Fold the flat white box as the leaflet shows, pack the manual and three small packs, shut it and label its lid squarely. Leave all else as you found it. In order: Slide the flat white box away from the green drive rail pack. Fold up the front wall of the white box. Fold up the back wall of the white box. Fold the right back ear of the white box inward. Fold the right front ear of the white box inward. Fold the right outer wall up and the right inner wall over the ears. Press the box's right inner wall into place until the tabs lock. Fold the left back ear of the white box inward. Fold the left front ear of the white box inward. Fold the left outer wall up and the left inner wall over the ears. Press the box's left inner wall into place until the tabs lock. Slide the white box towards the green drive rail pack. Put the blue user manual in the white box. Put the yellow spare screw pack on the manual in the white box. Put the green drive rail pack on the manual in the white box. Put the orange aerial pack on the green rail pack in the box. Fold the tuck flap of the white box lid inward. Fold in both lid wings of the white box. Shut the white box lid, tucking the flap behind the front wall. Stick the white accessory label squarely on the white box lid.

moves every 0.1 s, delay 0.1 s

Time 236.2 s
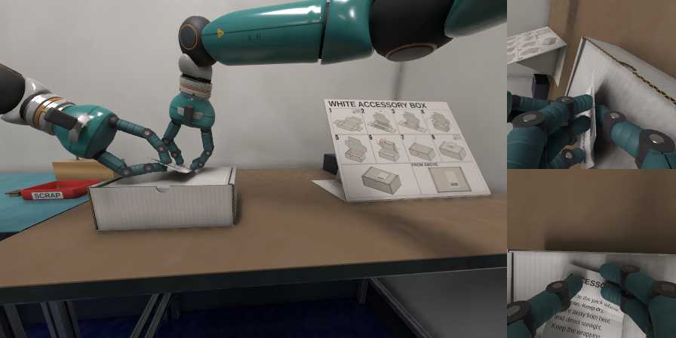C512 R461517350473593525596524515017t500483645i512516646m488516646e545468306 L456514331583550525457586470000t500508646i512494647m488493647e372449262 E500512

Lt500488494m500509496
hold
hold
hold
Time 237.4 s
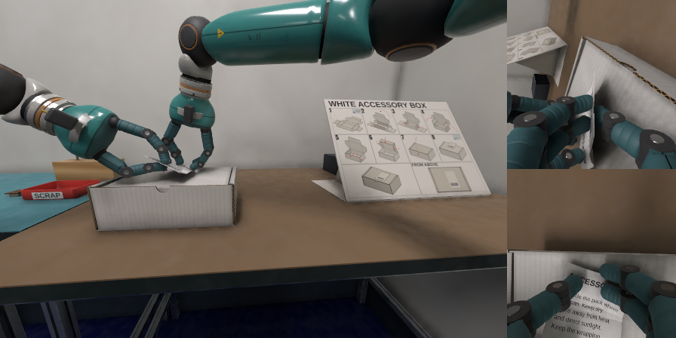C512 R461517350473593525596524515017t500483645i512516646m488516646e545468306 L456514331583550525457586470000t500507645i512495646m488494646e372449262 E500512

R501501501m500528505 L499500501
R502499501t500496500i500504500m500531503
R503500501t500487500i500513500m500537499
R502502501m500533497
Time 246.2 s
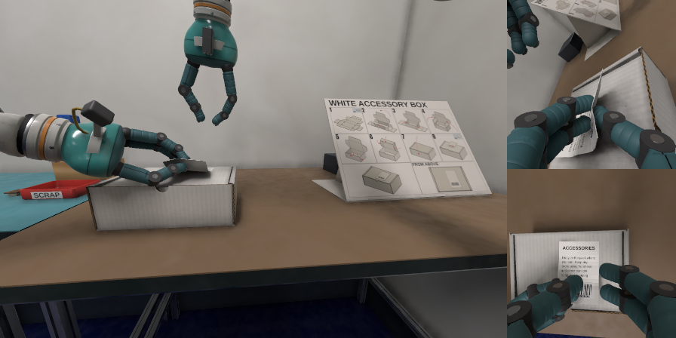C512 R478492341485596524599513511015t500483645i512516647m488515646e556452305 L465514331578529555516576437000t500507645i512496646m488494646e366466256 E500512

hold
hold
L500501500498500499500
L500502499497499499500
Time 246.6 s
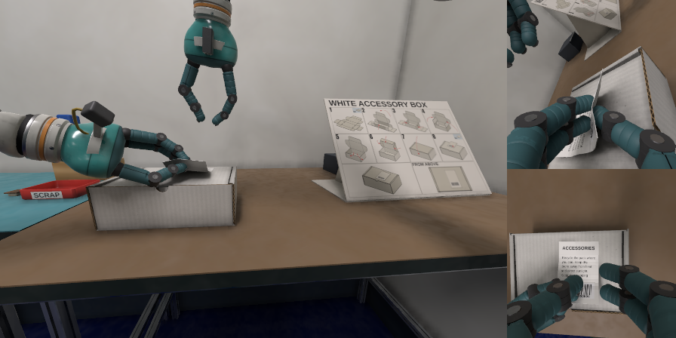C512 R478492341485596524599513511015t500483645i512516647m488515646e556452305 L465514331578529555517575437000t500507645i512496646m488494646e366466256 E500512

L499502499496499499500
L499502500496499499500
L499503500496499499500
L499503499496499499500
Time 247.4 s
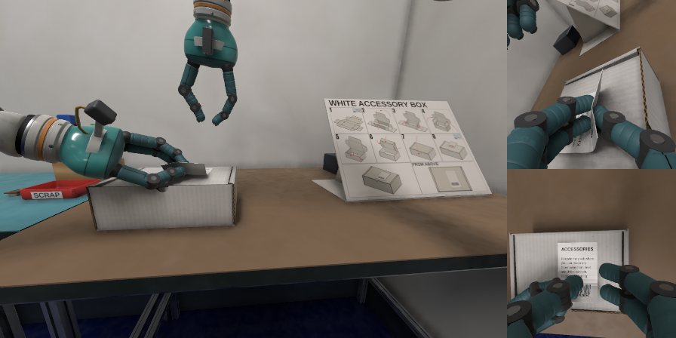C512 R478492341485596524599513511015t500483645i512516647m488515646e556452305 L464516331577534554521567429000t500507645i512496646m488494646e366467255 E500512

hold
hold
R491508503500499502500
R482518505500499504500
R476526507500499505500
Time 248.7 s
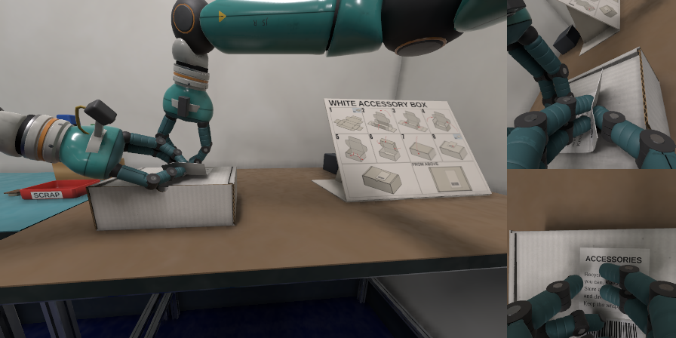C512 R462515343474593525596523514015t500483645i512516647m488515646e548466306 L464516331577534554521567429000t500507645i512496646m488494646e366467255 E500512

R500510500
R500508499
Rm500503502
Rm500505503
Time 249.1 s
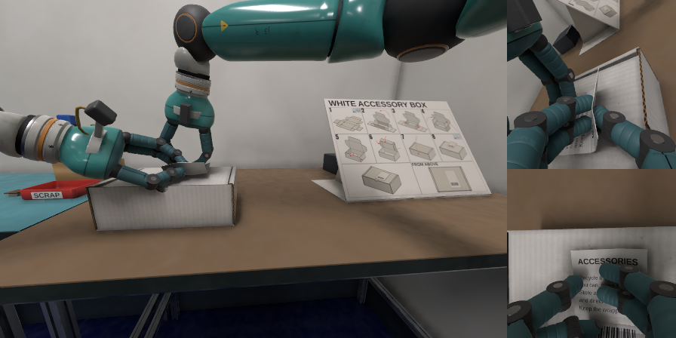C512 R463517343474593525596523514014t500483645i512516647m488512644e549468306 L464516331577534554521567428000t500507645i512495646m488494646e366467255 E500512

R498504499m500506504
R498499500m500507504
R498493502m500508505
R499493511
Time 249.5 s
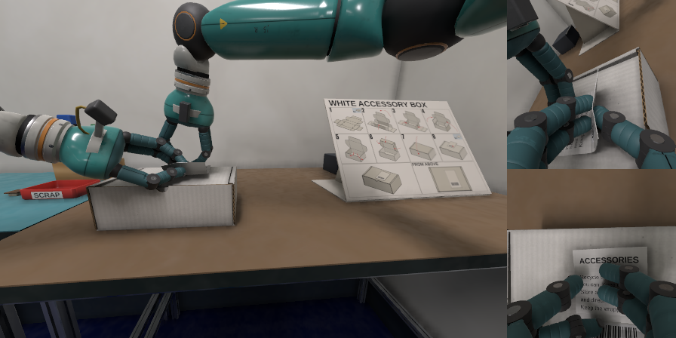C512 R462516343474593524596523514015t500483645i512516647m488514646e549468306 L464516331577534554520567428000t500507645i512495646m488494646e366467255 E500512

R499496519m500504501
R499501517m500498499
R499505510m500497498
R499509504
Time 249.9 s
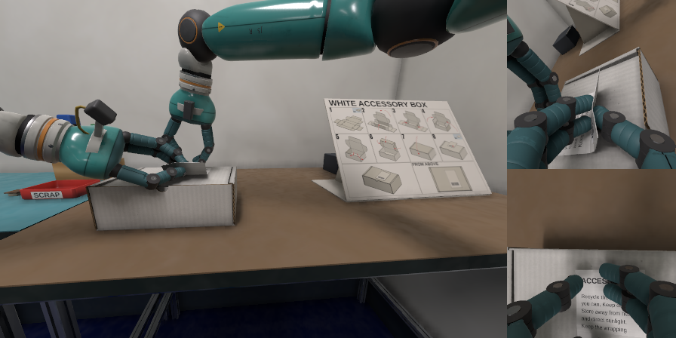C512 R462515350474593524596523514017t500483645i512516647m488519648e546467306 L464516331577534554521567428000t500507645i512495646m488494646e366467255 E500512

R500510502m500498499
hold
hold
R499506500m500504502
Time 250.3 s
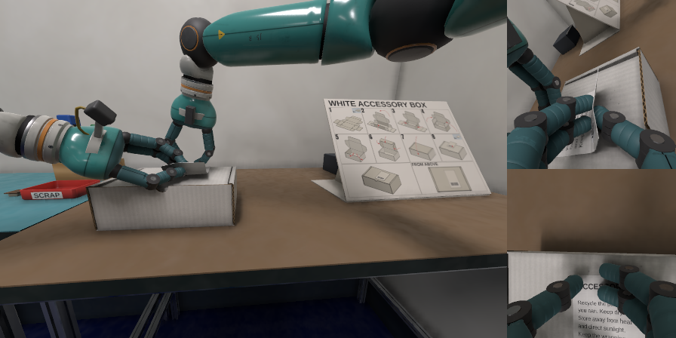C512 R462517351474593525596523514014t500483645i512516647m488513645e545468306 L464516331577534554521567429000t500507645i512495646m488494646e366467255 E500512

Rm500505503 Lm500507497
hold
Rm500506504
R499505500m500507504
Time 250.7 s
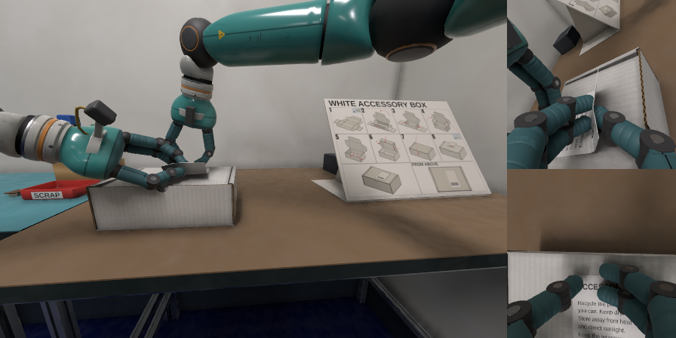C512 R462517351474593525596523514014t500483645i512516647m488513644e545468306 L464516331577534554521567429000t500507645i512495646m488494646e366467255 E500512

R499501500
R501496500m500508504
R505492501m500508504
R509489501
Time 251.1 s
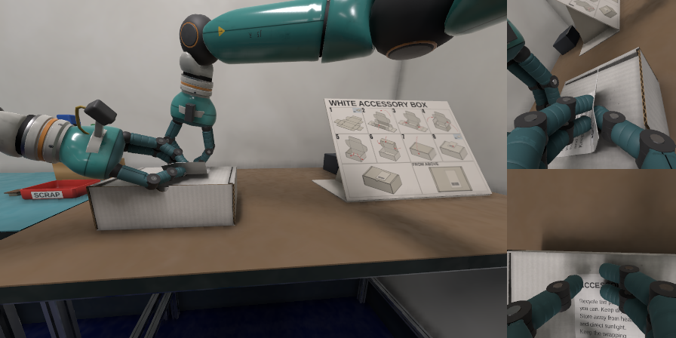C512 R463516350474593524596523514017t500483645i512516647m488518648e545467306 L464516331577533554521567429000t500507645i512495646m488494646e366467255 E500512

R514487501m500499499
R518486501m500496498
R518487502m500496498
R515489502m500497499
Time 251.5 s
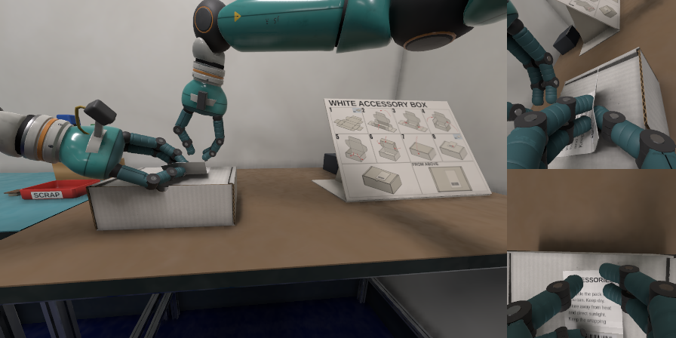C512 R469510351474593525596524514017t500483645i512516647m488518648e551465306 L464516331577534554521567429000t500507645i512495646m488494646e366467255 E500512

R509493501
hold
hold
hold
L499500502e500497502
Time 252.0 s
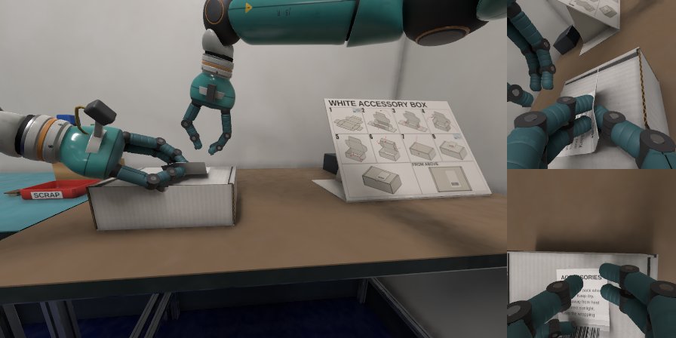C512 R472507351474593525596524514016t500483645i512516647m488516647e555463306 L464516331577534554521567429000t500507645i512495646m488494646e366467255 E500512

L499500502500502500500e502492504
L499500502501503500500e503489506
L498500501500504500500e504487505
L498500501500503500500e504488504
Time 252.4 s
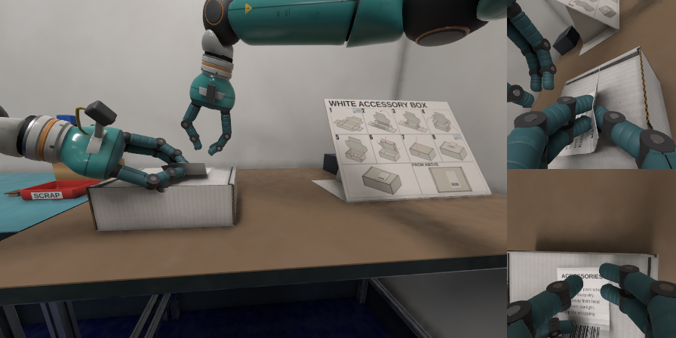C512 R472508351474593525596523514016t500483645i512516647m488516647e555463306 L464517331578533553519567429000t500507645i512495646m488494646e367464257 E500512

L499501500500503500500e503492504
L498501501500503500500e503494504
L498501501e503493503
L498501501500501500500e501496501
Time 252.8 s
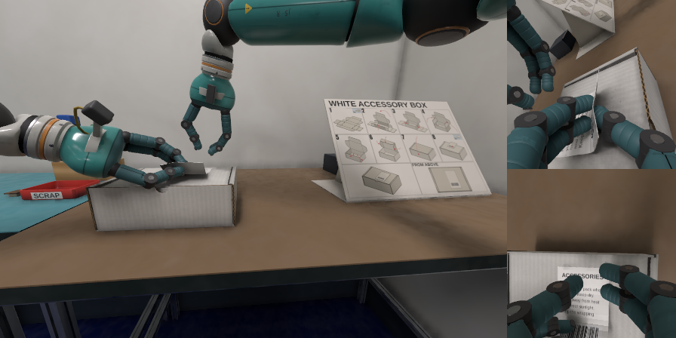C512 R472508351474593525596523514016t500483645i512516647m488516647e555464306 L463517331581534548515567427000t500507645i512495646m488494646e368459259 E500512

hold
hold
hold
R491506499
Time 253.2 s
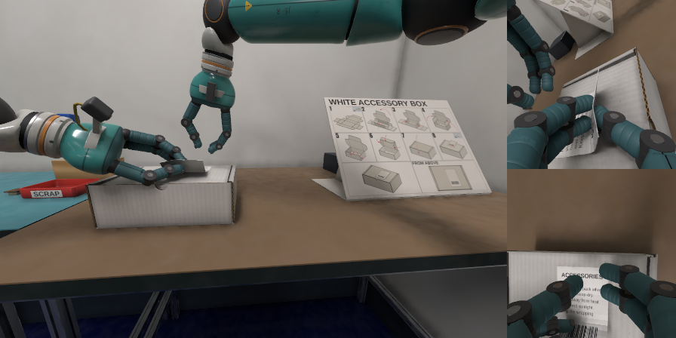C512 R472507351474593525596524514016t500483645i512516647m488516647e555463307 L463515331581534548515567427000t500507645i512495646m488494646e368458259 E500512

R482511498
R478513498
R479513498
R484513499
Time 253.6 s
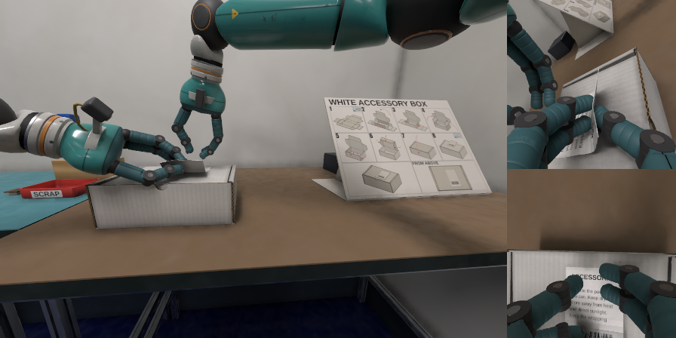C512 R465511351474593524596523514016t500483645i512516647m488516647e547465306 L463515331581534548515567427000t500507645i512495646m488494646e368458259 E500512

R491512499
R497510500
R501508501
R503507501
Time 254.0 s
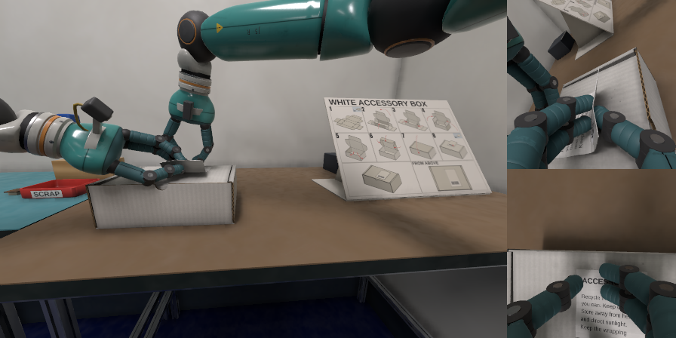C512 R461515350474593525596523514016t500483645i512516647m488516647e545467306 L463515331581534548515567427000t500507645i512495646m488494646e368458259 E500512

R503508500
R502507500m500504501
Rm500506502
Rm500508503
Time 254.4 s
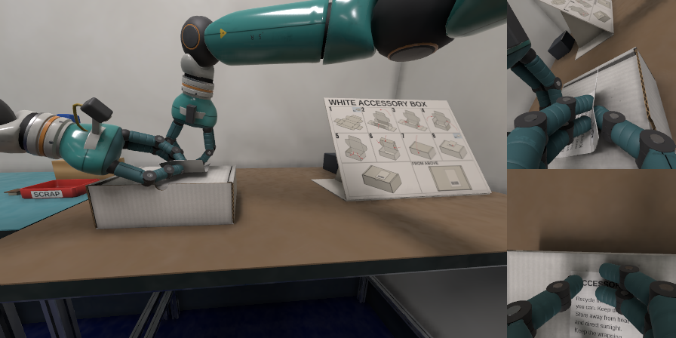C512 R463517351473593525596524514013t500483645i512516647m488511644e546468306 L463515331581534548515567427000t500507645i512495646m488494646e368458259 E500512

Rm500509504
Rm500510504
Rm500511505
Rm500512505 Lt500491496i500508496m500505498
Rm500513505 Lt500497499i500503499m500502500
Rm500514505 Lt500501500i500499500m500499500
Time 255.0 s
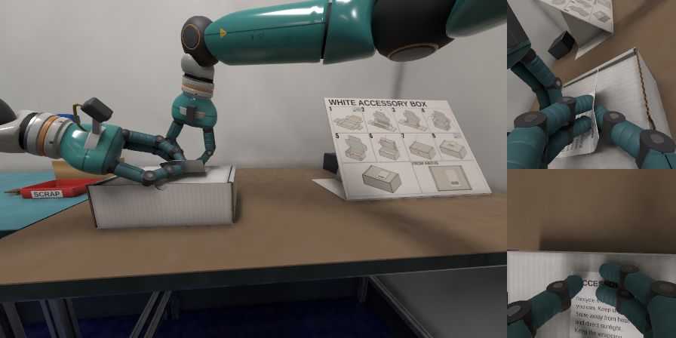C512 R462516351473593525596524514013t500483645i512516647m488511645e546468306 L463515331581534548515567427000t500507645i512495646m488494646e368458259 E500512

Rm500515505 Lt500502500i500498500m500498500
Rm500516505 Lt500504500i500497500m500496500
Rm500516506 Lt500505500i500496500m500495500
Rm500517506 Lt500514500i500487500m500488500
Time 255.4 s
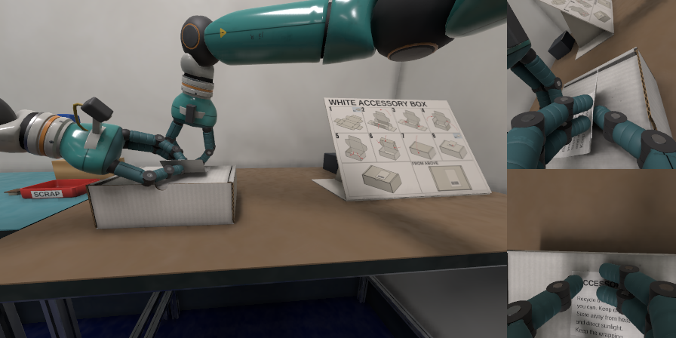C512 R462516351473593525596524514014t500483645i512516647m488512645e546468306 L463515331581534548515567427000t500509645i512493646m488491647e368458259 E500512

Rm500518506 Lt500523499i500482500m500484500
R501507500500501499500m500518505 Lt500525499
Rm500519505 Lt500522499
Lt500518500
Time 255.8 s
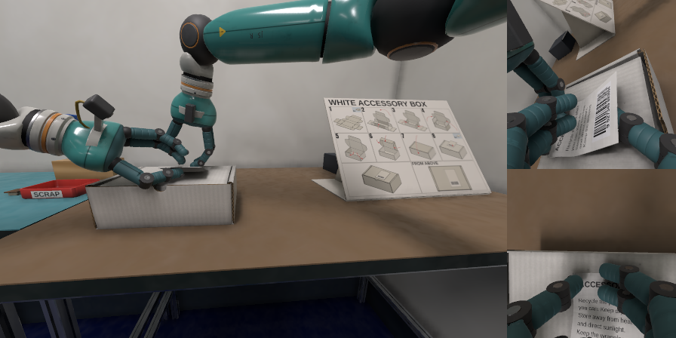C512 R462516350474593525596524513015t500483645i512516647m488514646e546468306 L463514332581534548515566427030t500524644i512477646m488477647e369457259 E500512

Rm500519505 Lt500515500
Lt500514501
Rm500518505 L498505499
L497504500
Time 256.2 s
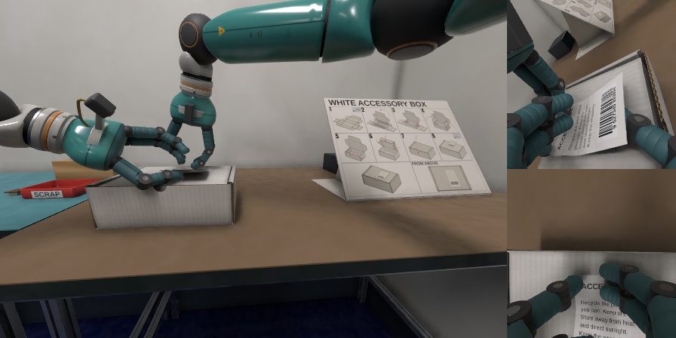C512 R462516350474593525596524513015t500483645i512516647m488515646e545467306 L463514332581535547515566426037t500529644i512474647m488474647e369457260 E500512

Rm500518505 L497503501t500511502
L497502501
Rm500519505 L497501502t500508502
L497500503t500506502
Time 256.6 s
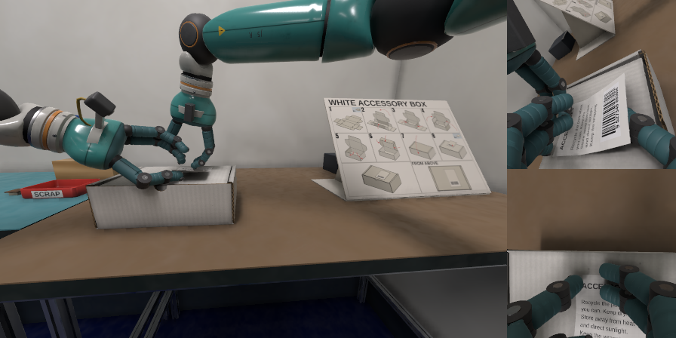C512 R462516350474593525596523513015t500483645i512516647m488515646e545467306 L463514332581534547515566427042t500533645i512474647m488474647e369456260 E500512

L498500503t500504501
L498500504t500501501
Rm500519506 L498499504501500500500t500499501
L499498504t500497501
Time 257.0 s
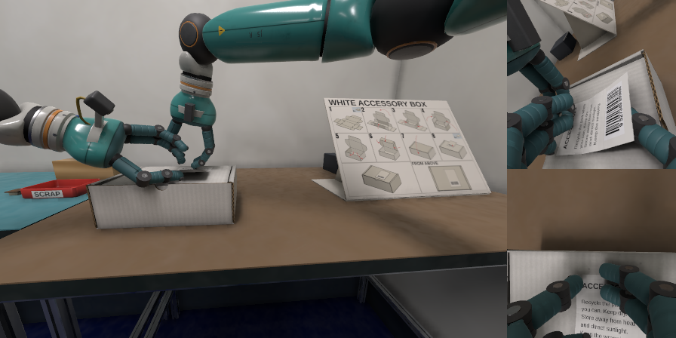C512 R462516350474593525596523513016t500483645i512516647m488516646e546467306 L463513333581534547515566427044t500535646i512474647m488474647e369456260 E500512

Lt500495500
Lt500493499
hold
Lt500496499
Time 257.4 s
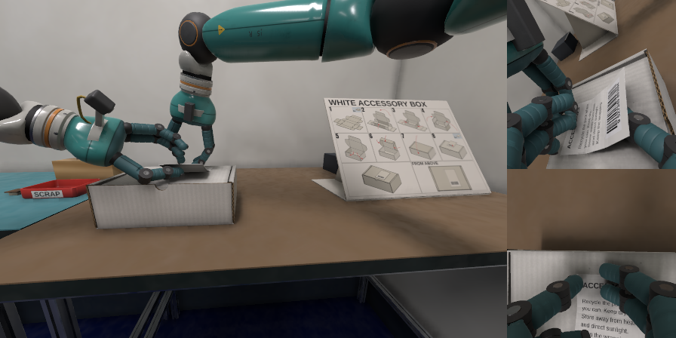C512 R462516350474593525596523513016t500483645i512516647m488516647e545467306 L462512334581533548515567427038t500530646i512474647m488474647e369456260 E500512

hold
Rm500519504
hold
hold
L499501502
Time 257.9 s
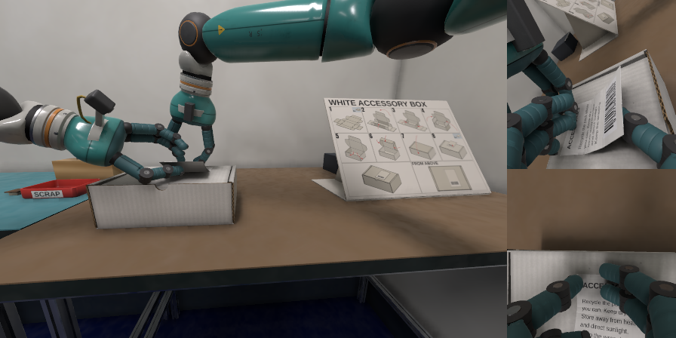C512 R462516350474593525596523513016t500483645i512516647m488516647e546467306 L463512334581533548515567427036t500527646i512474647m488474647e369456260 E500512

hold
L500501502
hold
hold
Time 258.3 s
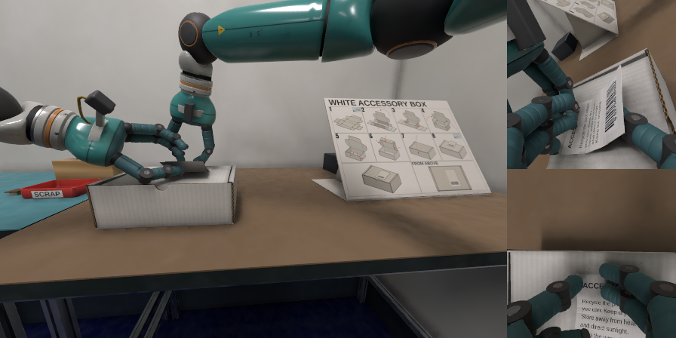C512 R462516350474593525596523513016t500483645i512516647m488516647e545467306 L462512334581533548515567427036t500527646i512474647m488474647e369456260 E500512

hold
L500501497
L499501493
L499500491
L499500491
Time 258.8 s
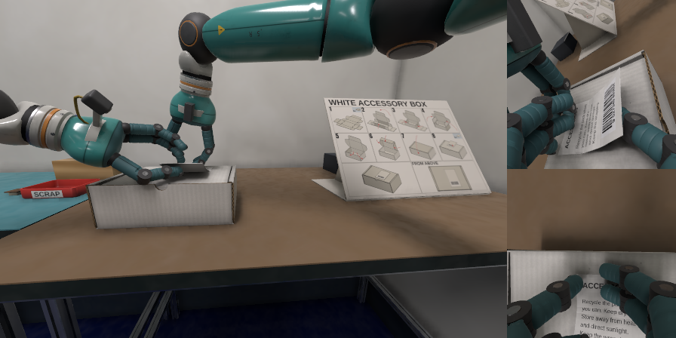C512 R462516350474593525596524513016t500483645i512516647m488516647e545467306 L462512332581533548515567427036t500527646i512474647m488474647e368456258 E500512

L500501491
L500500491
L500501491
L499500493
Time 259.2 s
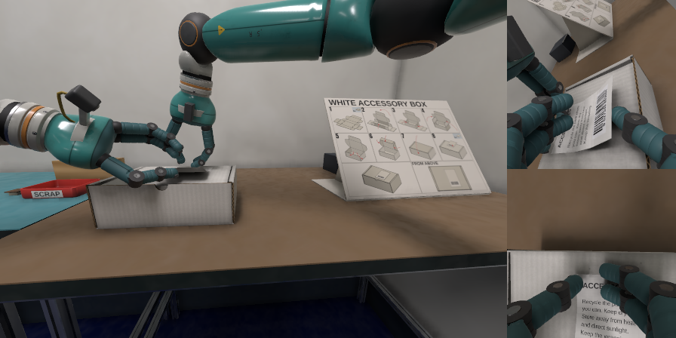C512 R462516350474593525596524513016t500483645i512516647m488516647e545467306 L462512327581533548515567427036t500527646i512474647m488474647e367456255 E500512

L500500496
L500501499
Rm500518504
hold
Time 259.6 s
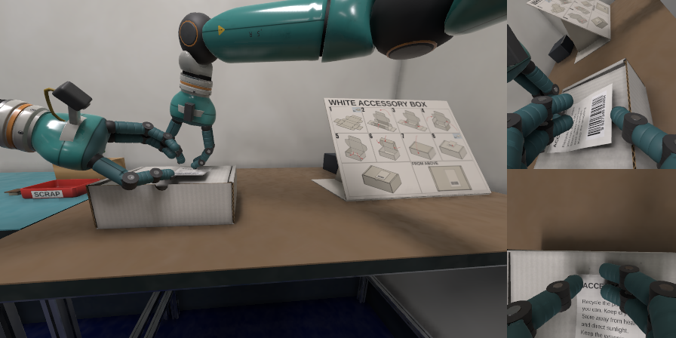C512 R462516350474593525596524513016t500483645i512516647m488516647e546467306 L462512325581533548515567427036t500527646i512474647m488474647e366456253 E500512

R502508502 L499499501
R501504501 L491494499
R500499500 L482488498
R500496496 L475485499500503499500
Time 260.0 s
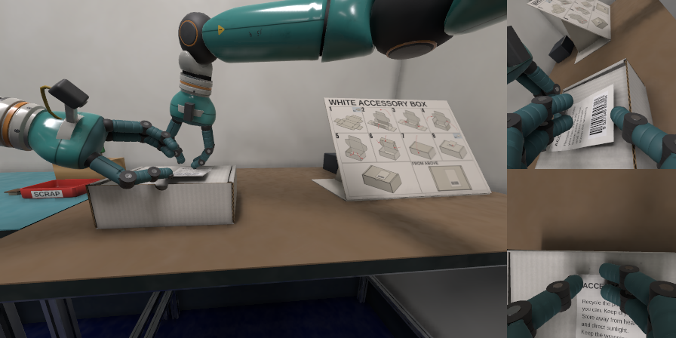C512 R462516350474593525596523513016t500483645i512516647m488517647e545467306 L460511325581533548515567427036t500527646i512474647m488474647e366455252 E500512

R501496491m500513503 L471485500500507499500e498488483
R501497486m500506501 L464485503500512500500
R500498483m500498500 L457484505500516500500
R500502484m500487497 L452486506500519500500
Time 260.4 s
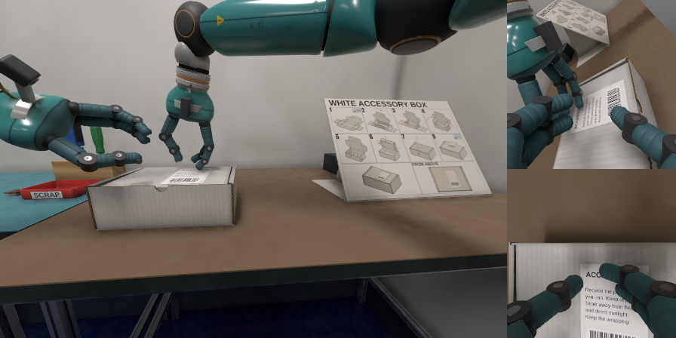C512 R462514345474593525596523513024t500483645i512516647m488532651e547466306 L445504325587533536505567426036t500527646i512474647m488474647e365450244 E500512

R501503487m500485496 L453484506500519500500
R502506493 L461487505500516500500
R502508498m500494498 L471489504500513500500
R501509500 L484493503500508500500
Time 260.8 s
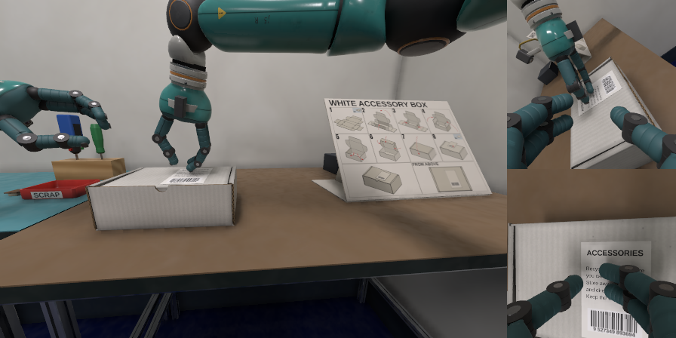C512 R462515341474593525596523513017t500483645i512516647m488519647e549466306 L427498326593534515488567427036t500527646i512474647m488474647e366450248 E500512

R501509500 L495498502
Rm500500501
R499506499
R498506499m500503503 L500500500
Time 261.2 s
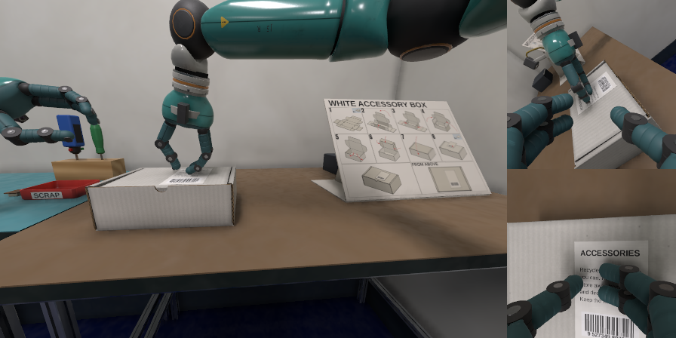C512 R463517341474593525596523513014t500483645i512516647m488513645e550468306 L423497327594534509483567428036t500527646i512474647m488474647e367450252 E500512

R498505499m500504503
R497500499m500505504
R496494498m500506504
R501492492m500506503
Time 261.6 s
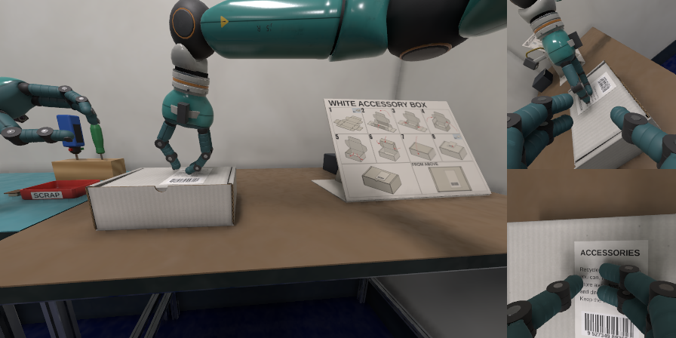C512 R463517341475593525596523513015t500483645i512516647m488515647e549467306 L423497327594534509483567427036t500527646i512474647m488474647e367450251 E500512

R508493485m500502501
R512496481m500499499
R512499481m500498498
R509503487
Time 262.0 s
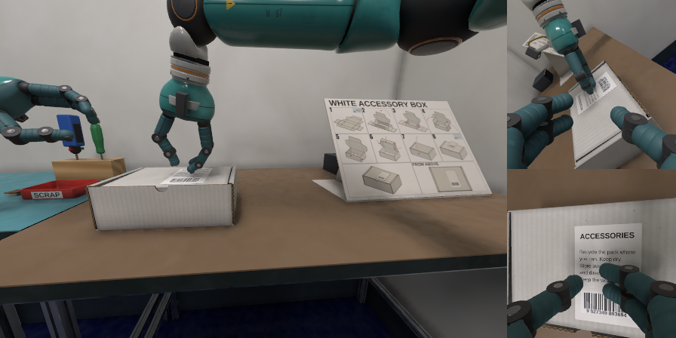C512 R466514334474593525596523513016t500483645i512516647m488517648e555466307 L423497327594534509483567428036t500527646i512474647m488474647e367450251 E500512

R505508495m500499499
R502511499
R501511500
R500507500
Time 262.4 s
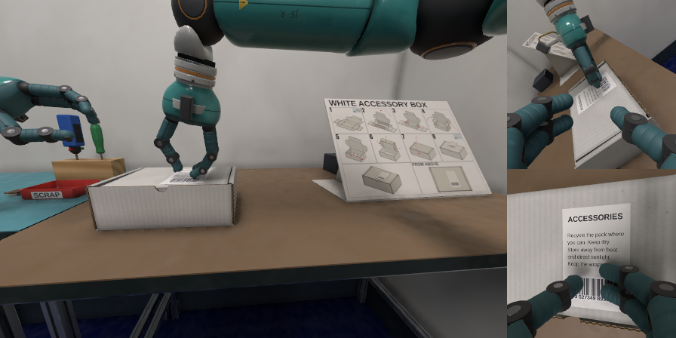C512 R468517331474593525596523513015t500483645i512516647m488516646e557467307 L423497327594534509483567428036t500527646i512474647m488474647e367450251 E500512

hold
Rm500503502
Rm500504503
Rm500505503
hold
Rm500506504
hold
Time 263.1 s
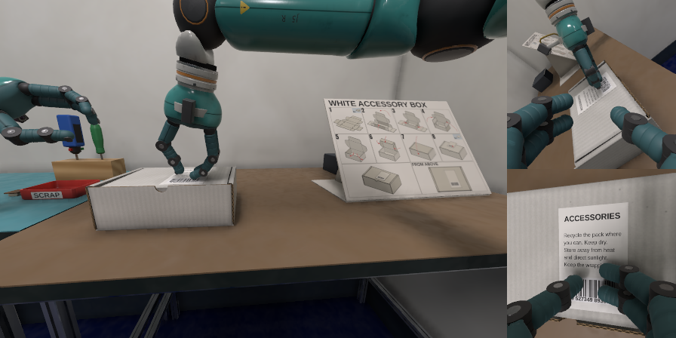C512 R469518332475593525596523513014t500483645i512516647m488513646e557468307 L423497327594534509483567428036t500527646i512474647m488474647e367450252 E500512

Rm500507504
L499500500
Rm500508504
hold
Rm500509504
L500500501
R496507499m500509504
R488506499m500510504
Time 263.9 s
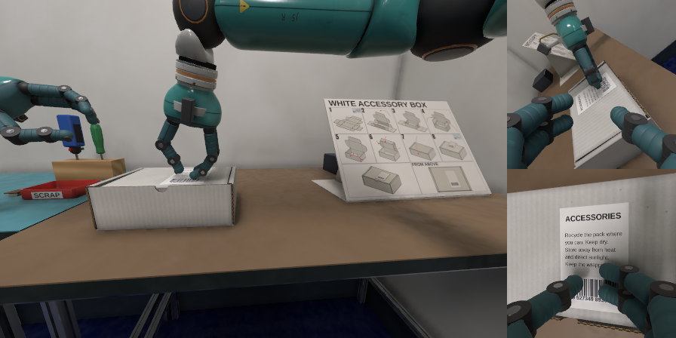C512 R469517332475593525596523513015t500483645i512516647m488514646e557468307 L423497327594534509483567428036t500527646i512474647m488474647e367450251 E500512

R480507498
R476508498m500508503
R477508501
R482508508m500505503
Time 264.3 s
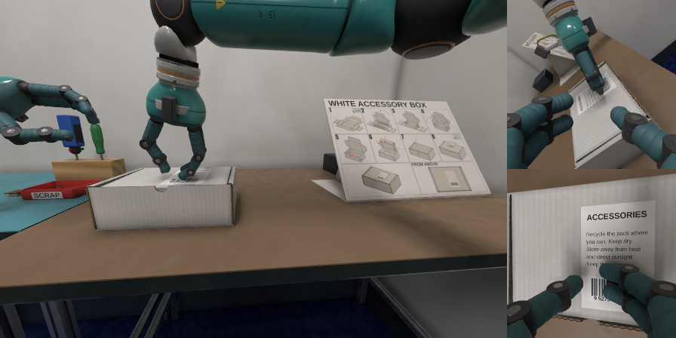C512 R461517331475594525597522513017t500483645i512516647m488519647e550467306 L423496327594534509483567428036t500527646i512474647m488474647e367450252 E500512

R487508515
R493508521m500504503
R501507521m500506503
R511507516
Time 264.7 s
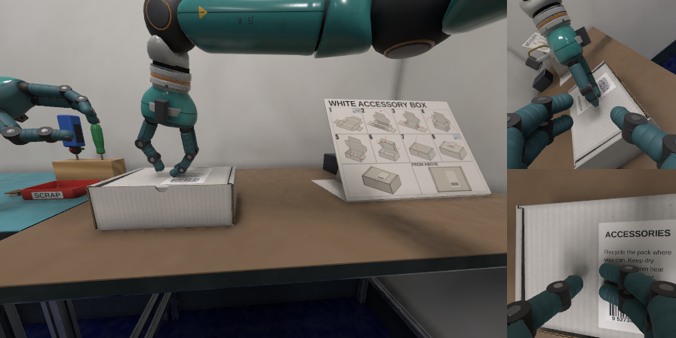C512 R457517337475594524596523513014t500483645i512516647m488513646e544467306 L423496327594534509483567428036t500527646i512474647m488474647e367450252 E500512

R520506510
R524505506m500513504
R523505505m500516504
R519505509m500517504
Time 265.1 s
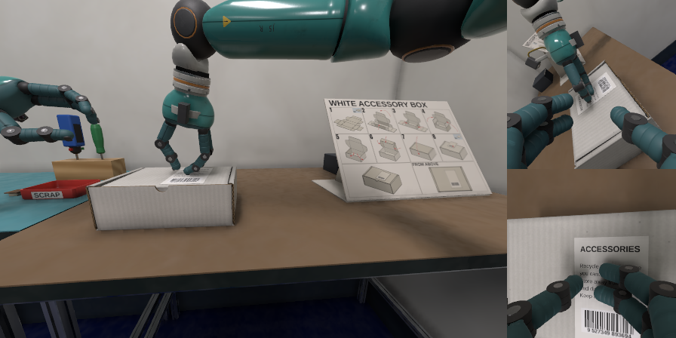C512 R465518340474593525596523513012t500483645i512516647m488509645e551468306 L423496327594534509483567428036t500527646i512474647m488474647e367450251 E500512

R513504514m500518505
R506504520m500519505
R499505521m500519505
R491505516m500519505
